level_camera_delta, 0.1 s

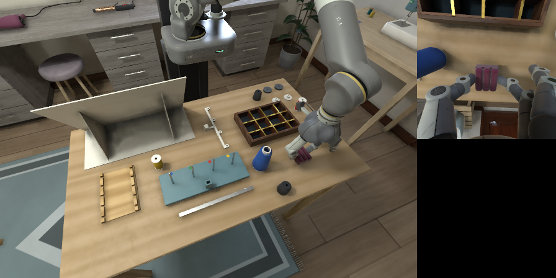R 324 554 343, 0 100 -1, 94 0 35, 44, tips 0 -35 175, 30 96 175, 0 33 178, -30 107 171. Camera 1418, 0 81 58, 100 0 0

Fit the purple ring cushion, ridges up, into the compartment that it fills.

R487468513500478501485t500515496i500499500m500477493r500495503
